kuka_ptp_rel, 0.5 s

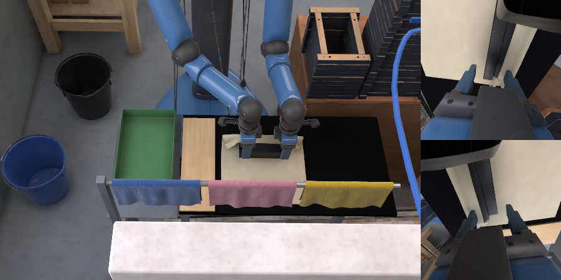R joints -41 26 72 0 -98 -48, 462 121 59, 0 0 -100, 100 0 0, 67. L joints 6 6 101 0 -107 -96, 465 256 59, -1 0 -100, -100 0 1, 64. Torso joints 560. Base. Camera 1361 -18 1542, -53 1 -85, 0 100 1

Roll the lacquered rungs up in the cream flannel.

R: PTP_REL {A1 1.41, A2 2.58, A3 -4.36, A4 0.00, A5 1.77, A6 -1.41}
R: GRIP(66.8)
L: PTP_REL {A1 -0.31, A2 2.83, A3 -3.76, A4 0.00, A5 0.92, A6 0.32}
L: GRIP(64.3)
